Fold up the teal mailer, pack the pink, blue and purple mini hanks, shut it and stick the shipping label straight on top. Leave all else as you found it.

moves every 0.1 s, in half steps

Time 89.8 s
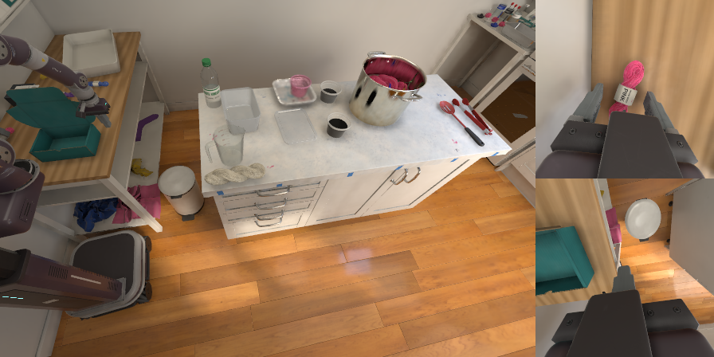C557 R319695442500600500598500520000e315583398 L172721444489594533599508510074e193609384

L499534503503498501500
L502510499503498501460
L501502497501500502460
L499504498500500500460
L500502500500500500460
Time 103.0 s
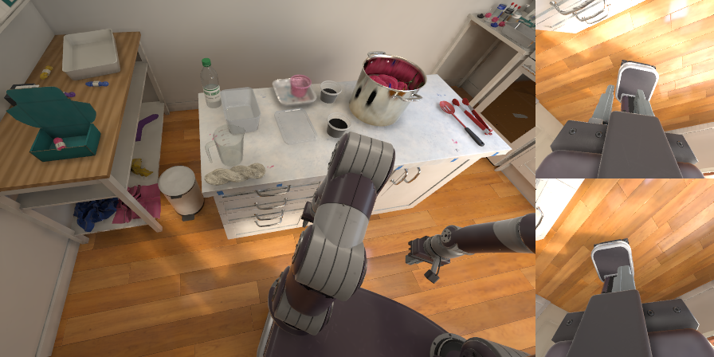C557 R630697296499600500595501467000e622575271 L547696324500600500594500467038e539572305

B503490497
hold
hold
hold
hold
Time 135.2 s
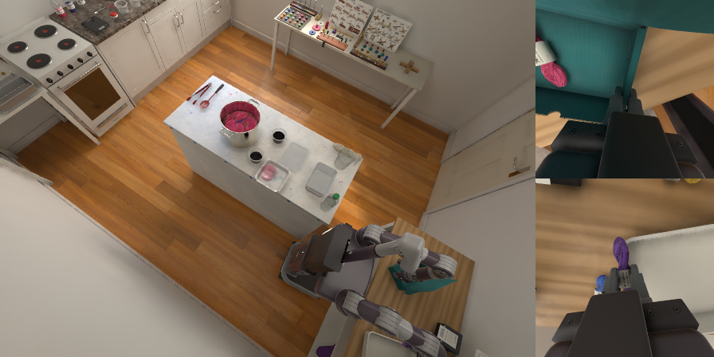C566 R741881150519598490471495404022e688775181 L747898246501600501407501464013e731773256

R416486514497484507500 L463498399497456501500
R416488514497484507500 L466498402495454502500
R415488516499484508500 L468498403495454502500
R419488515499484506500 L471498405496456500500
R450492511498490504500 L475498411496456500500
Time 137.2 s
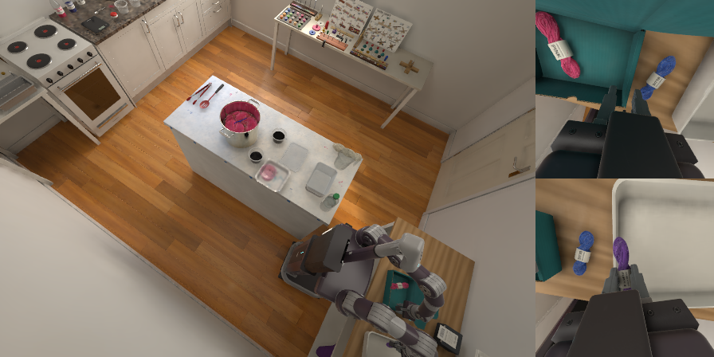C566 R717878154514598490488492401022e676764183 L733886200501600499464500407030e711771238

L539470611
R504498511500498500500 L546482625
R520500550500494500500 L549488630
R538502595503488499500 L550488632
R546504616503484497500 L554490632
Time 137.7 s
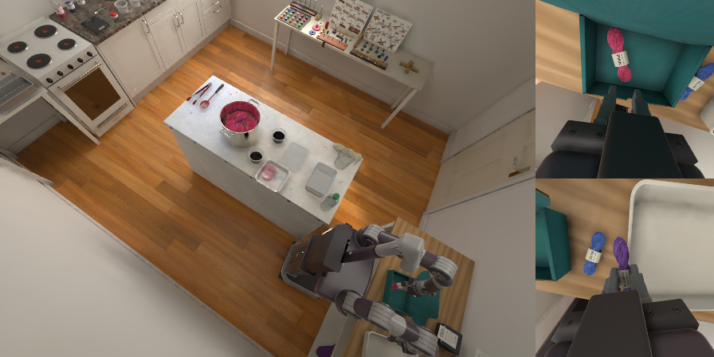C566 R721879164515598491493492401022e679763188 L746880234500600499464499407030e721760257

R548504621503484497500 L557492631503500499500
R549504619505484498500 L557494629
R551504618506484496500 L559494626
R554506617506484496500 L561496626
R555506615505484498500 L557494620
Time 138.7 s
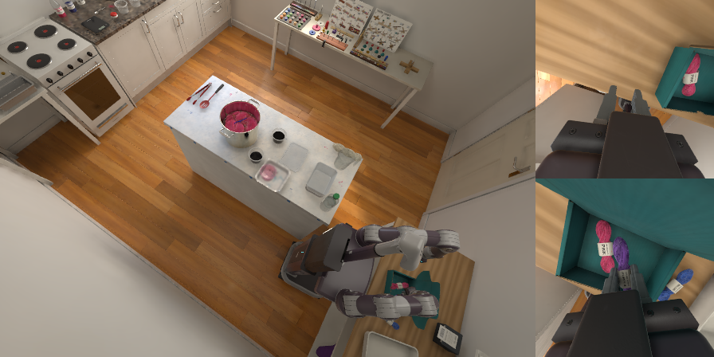C566 R748884220520598500519496402022e693772217 L767878277500600499464499407030e734759285

R511512516502498494500 L497498501
R504504506
R499500502
hold
hold
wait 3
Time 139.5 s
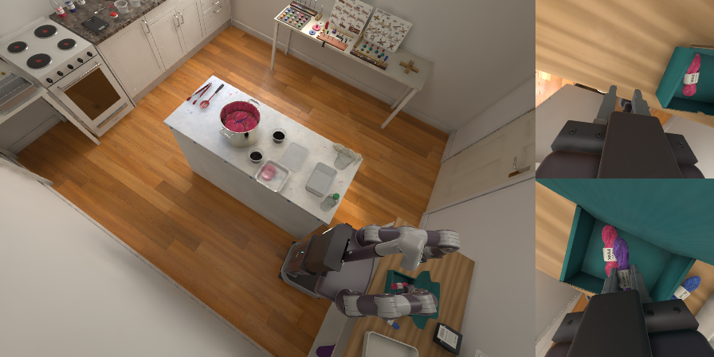C566 R750886222522597501520497402022e694774218 L767878278500600500464500407030e734759285

R496498498
hold
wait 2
R498548495501500498500
R499594493500502496500
R501596494
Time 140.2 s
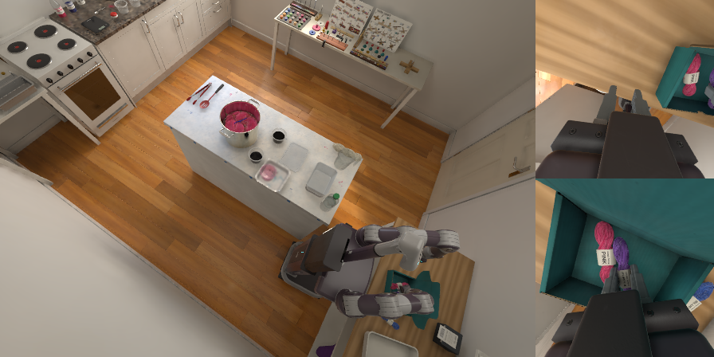C566 R750899221523597501519497402022e698782217 L767878278500600500464500407030e734759285

R502572494501502498510
R502540496501500498500
R496520498499500497505
hold
hold
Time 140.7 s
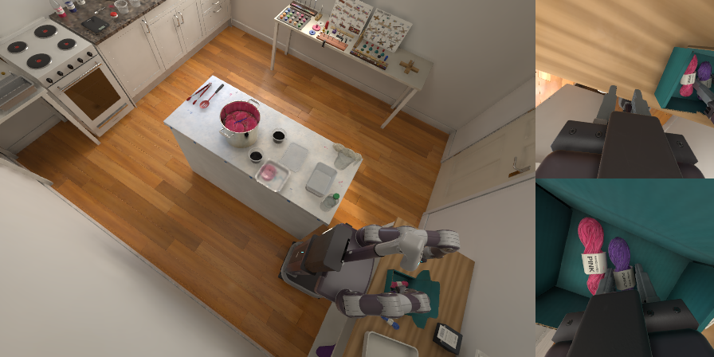C566 R750907221524597501519496402037e701791217 L767878278500600500464500407030e734759285

R498496499
hold
hold
hold
hold
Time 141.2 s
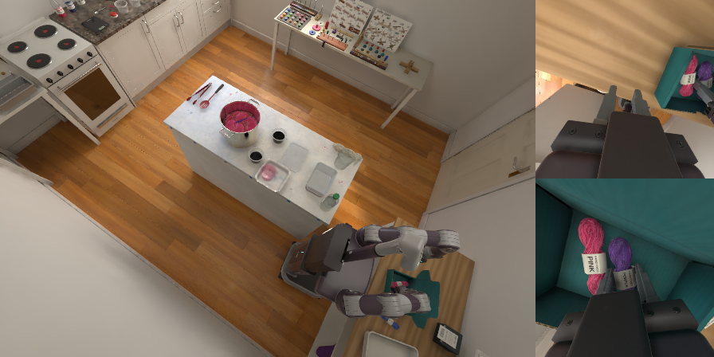C566 R750907221525597501519496402037e701791217 L767878278500600500464500407030e734759285

R498498499
hold
hold
hold
R488452503501500509500
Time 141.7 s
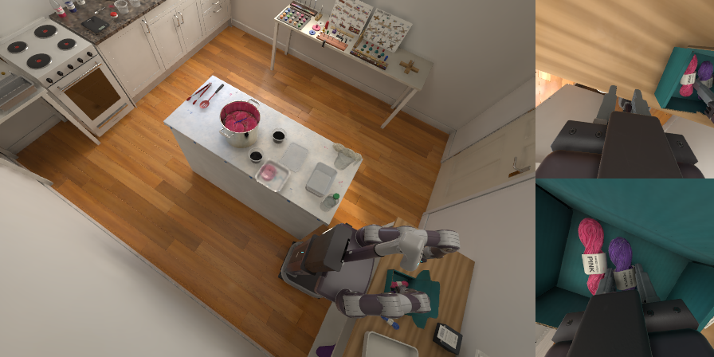C566 R750906221523597501519497402037e701791217 L767878278500600500464500407030e734759285

R476406505501502518503
R468396497501508518500
R461412479502516512511
R453444438504538502500
R443478399506560492509
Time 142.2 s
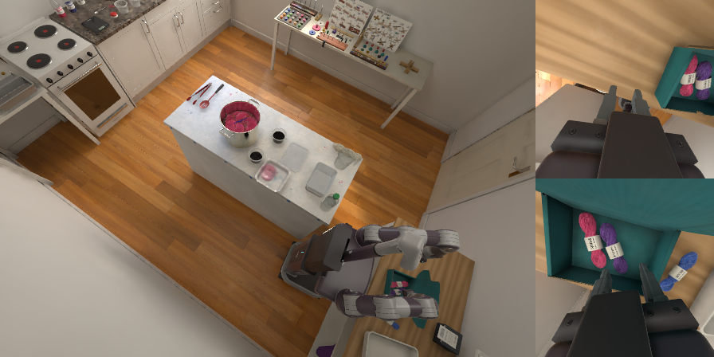C566 R740885212516599500498500400060e692771214 L767878278500600500464499407030e734759285

R439496380506572485500
R435504378506574485500
R438518386505572489500
R447528401505566493500
R462524431504544495500
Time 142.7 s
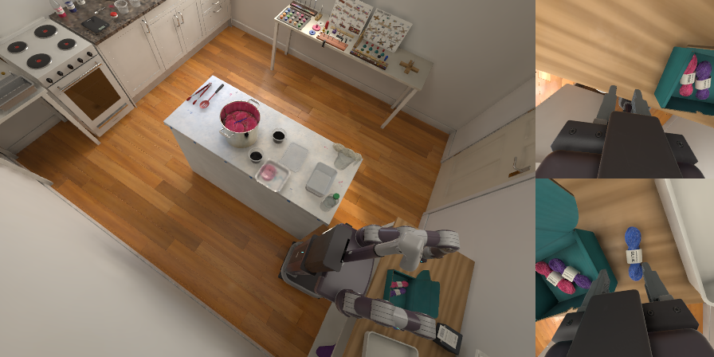C566 R726889184524597492440509421060e685769198 L766878277500600500464500407030e734759285

R480512461501522498503
R491502481
R495498491
hold
R498498499500502500500
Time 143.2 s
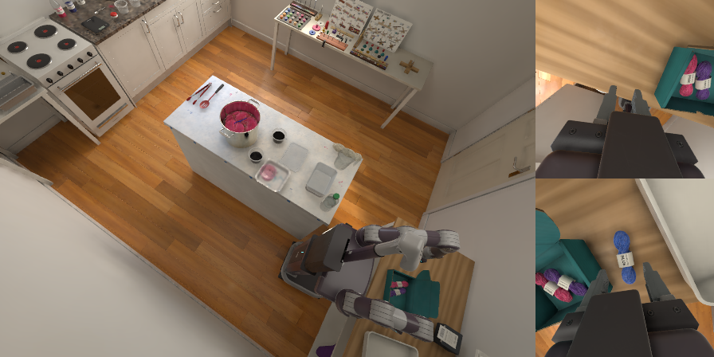C566 R724890181524597491435509424063e683771195 L767878277500600500464500407030e734759285

hold
hold
hold
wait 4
R511540494500498500500e537532485 Le501502498
R523580488e560568476
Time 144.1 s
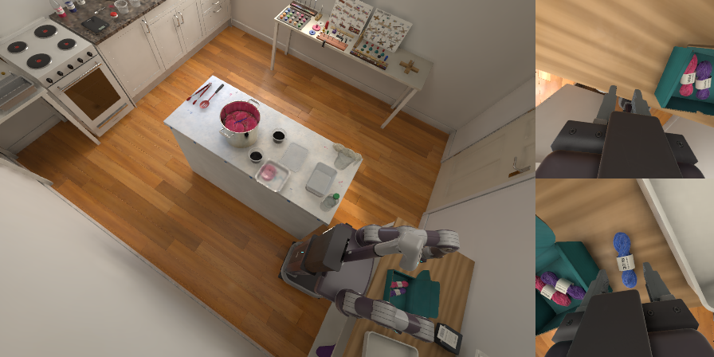C566 R726896180524597492435509424063e686773194 L766878278500600500464500407030e734759285

R520584489498498499500e545574482 Le502502501
R509560495
R500532500
R496510500499500497460
R497502501500500500460
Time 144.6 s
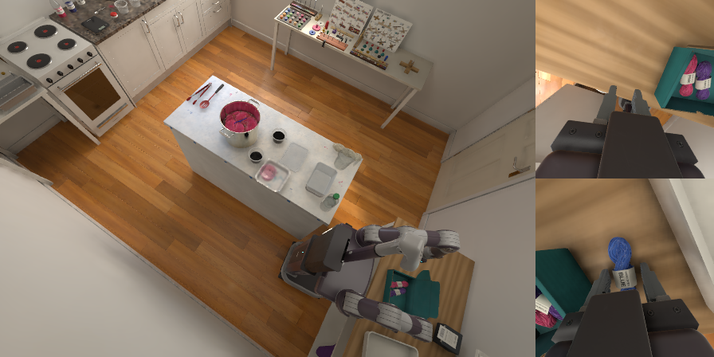C566 R728908179524597491436509424040e693786191 L766878278500600500464500407030e734759285

R500502500500500500460
R500502500500500500490
R498502499500500500490
R498500499500500500490
R498500499500500500490
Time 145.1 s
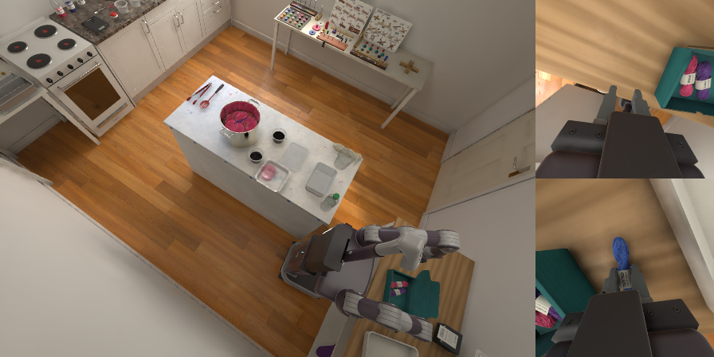C566 R728908179524597491436509424024e693786191 L767878277500600500464500407030e734759285

R498500499500500500490
R498500499500500500490
R498500499500500500490
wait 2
R496460500e480468507
R493418501e447440516 Le502502501
R490398502
R488402502500496500500
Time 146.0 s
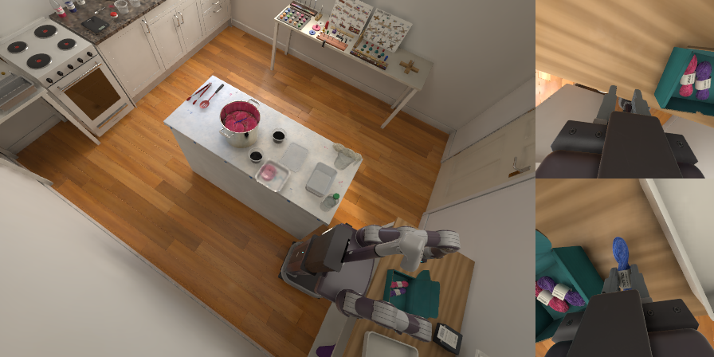C566 R727894179525596491436509424023e685775194 L767878277500600500464500407030e734759285

R494428498496478505500
R501460498492456509500
R520480535490442509500
R541492583492436508500
R552498607492434508500
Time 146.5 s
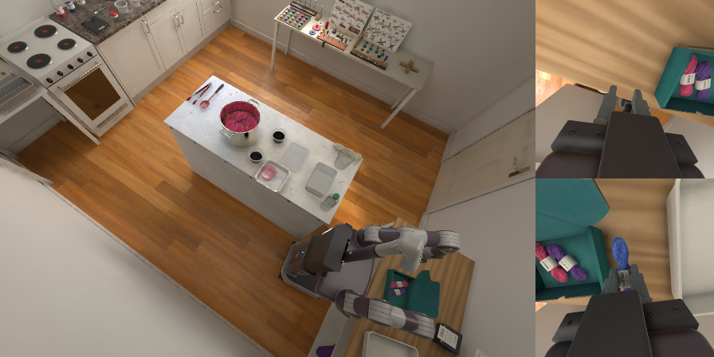C566 R730883184522597493466501406023e683768200 L767878277500600500464500407030e734759285

R552498612495434507500
R545506591496446500500
R537514566498460495500
R526512542500474496500
R512506523499486497500
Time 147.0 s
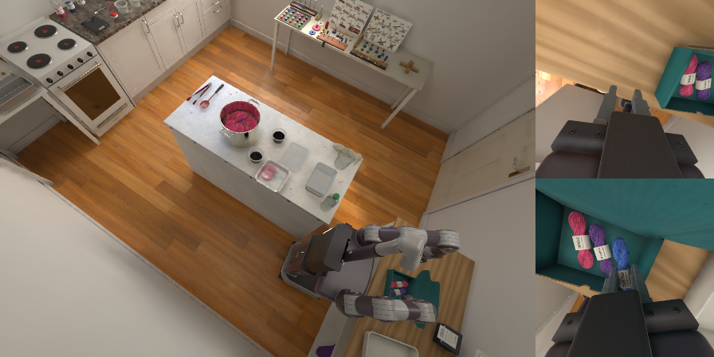C566 R742886208522598499516495401023e690772210 L767878278500600500464500407030e734759285

R504502511499494497500
hold
hold
hold
hold
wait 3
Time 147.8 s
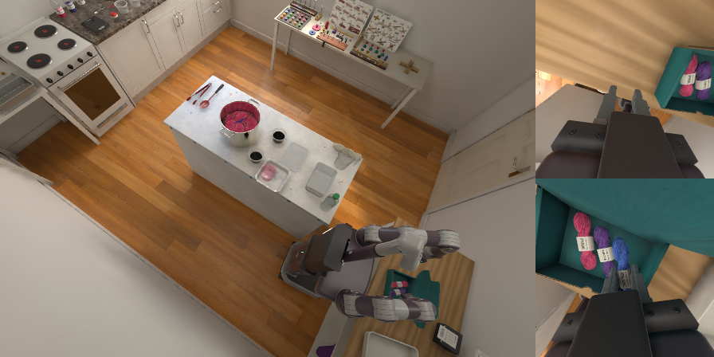C566 R743886210523597499518495402023e690773211 L767878278500600500464500407030e734759285

R503550499501500498500
R509596499500500496500
R510596498
R508572497499500497510
R503540497
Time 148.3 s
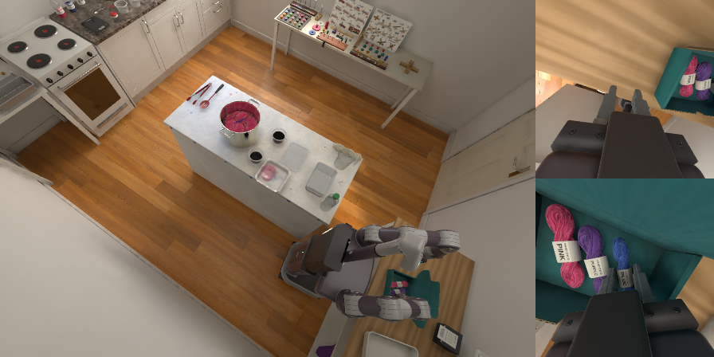C566 R746907209523597499519494402033e697788211 L767878277500600500464500407030e734759285

R498514499501500498507
hold
R496490500500500500500
R489454504499500506500
R482418507500500515500 L497492492501506498494
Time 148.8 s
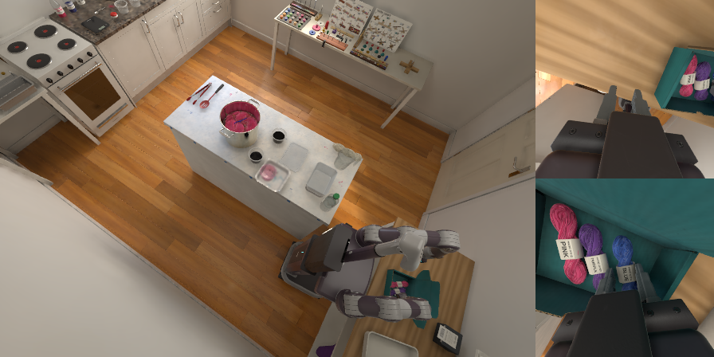C566 R744901210521598499519495402037e697787211 L767878277500600500463500407028e734759285

R476398509501500518500 L488462458501532494500
R472404503503506519500 L480432420498562488494
R465440474505536518500 L475418402497576486500
R462480447507566514500 L474416398497578486493
R463508438506574511500 L478416399497578486500
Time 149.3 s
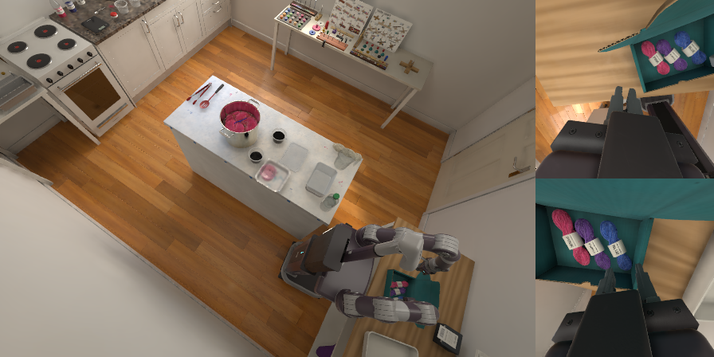C566 R736885203507600500486501401037e691772208 L762860255511599495418506444011e720748277

R469520445503566508500 L478416399499578487497
R480544470500540504500 L477416401498578484500
R491560492 L479418402499576482494
R497542501 L488424408501574483500
R499514502 L504436415502568486500
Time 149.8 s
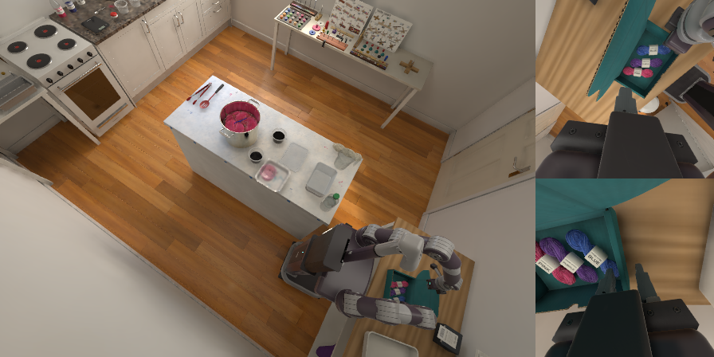C566 R733896198503600499463501407037e694779204 L758839229519597486403521510000e705740273

L536462433503554488500
R497500501500500500500 L560490456503538493500
R500500500 L553500477503522497500
L530502491502510496500
L510500498
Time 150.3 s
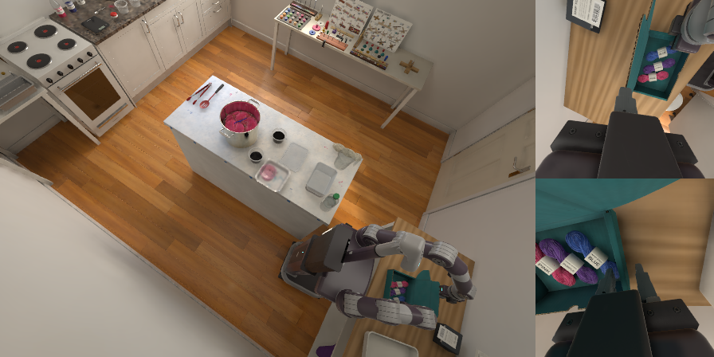C566 R734896198503600499463500407037e694780204 L769836221520597484410524535000e711745268

hold
L497496501500500500500
hold
L499500502
hold
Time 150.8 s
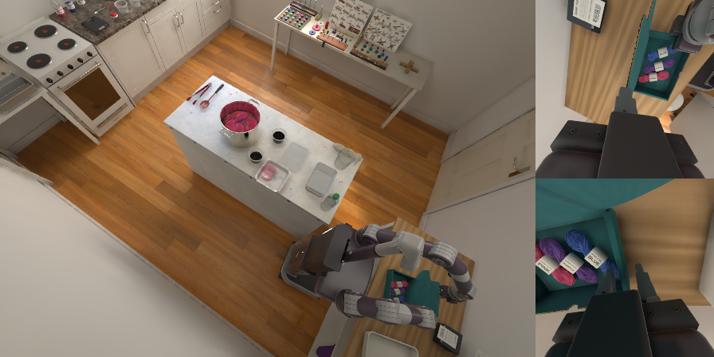C566 R733896198503600499463500407037e694780204 L769836221520597484410524535000e711745268

R497498501
R497498503
hold
R499498502
hold
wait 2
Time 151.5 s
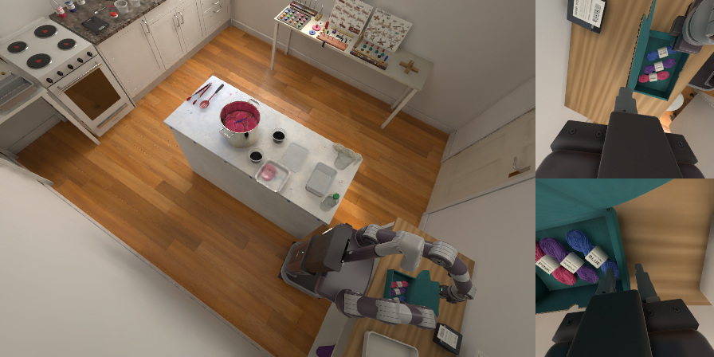C566 R733896198503600499463500407037e694779204 L769836221520597484410525535000e711745268

R497498501500500500462 L501504503
L503512503
R497504501 L501514503
R498510499 L495512502
L474510510
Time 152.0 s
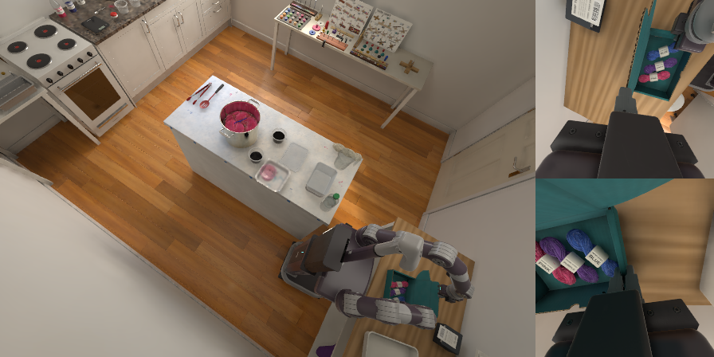C566 R733896198503600499463500407009e694780204 L769838221520597484410525535000e712746268

L455514518
L455520518497500501500
L463526515496500498500
L466540514493500495500
L468556513491500492500
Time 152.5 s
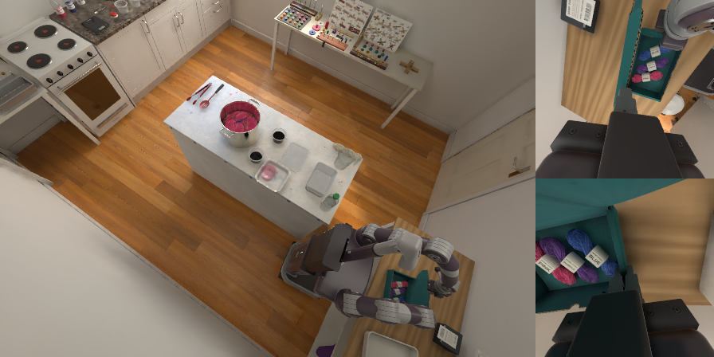C566 R733896198503600499463500407009e695780204 L758843226525595479411531534000e705741271

L479574508488500488500
L489578504484500482500
L503580499486500483500
L512568497490500487500
L498508504505500504500
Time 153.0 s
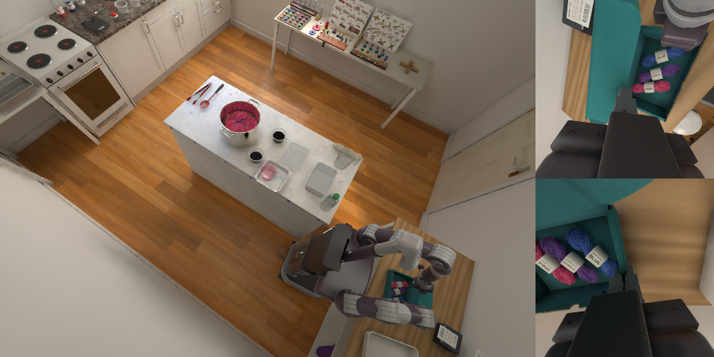C566 R733896198504600499463501407009e694780204 L757862226535588469415544530000e712749265

L474448515518496523500
L458438532524482536500
L457460549524468541500
L473480558516454539500
L493494562507442534500
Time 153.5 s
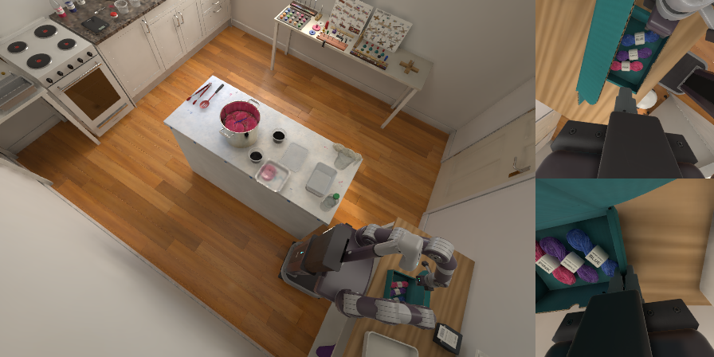C566 R733896198503600499463500407009e694780204 L749850238510599490401511509000e706742272

L522508564495428522500
L548518566484418513500
L558520568479414508500
L559520569479414508500
L560520567480414511500
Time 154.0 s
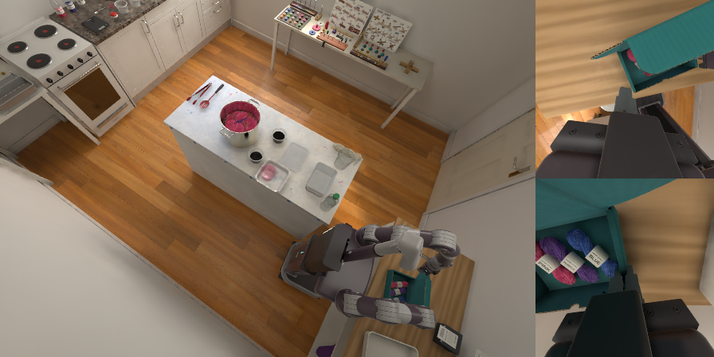C566 R733896198503600499463500407009e694780204 L762855256508598480423493436000e715744281

L560522563479418513500
L564524543478436515500
L569528517479456513500
L572530490481478509500
R497510501500500500500 L566528474482494507500
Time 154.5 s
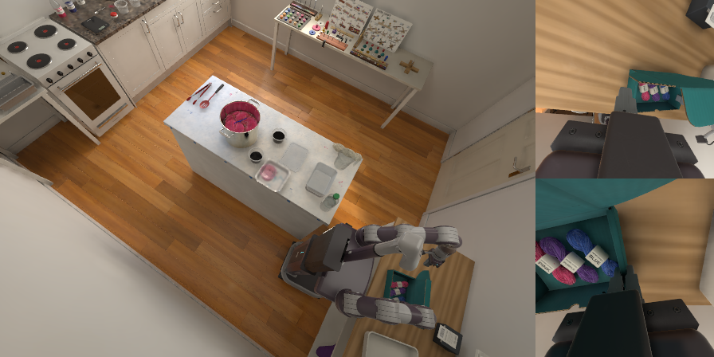C566 R733896198503600499463500407009e694780204 L778862262507594467458473413000e730754288

L543518475488502503500
L522508484494502499500
L510502491496500498500
hold
hold
